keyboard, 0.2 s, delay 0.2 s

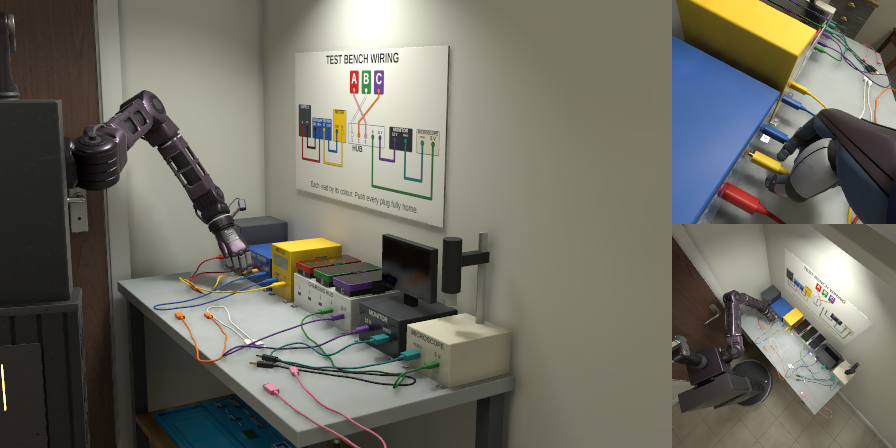R -222 477 1867, 20 94 26, 49 14 -86, 8, tips 12 24 104, 13 54 105, 6 36 60, -8 34 54, -18 33 48. Base. Camera 523, 0 19 98, 100 0 0

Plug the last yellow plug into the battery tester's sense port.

-
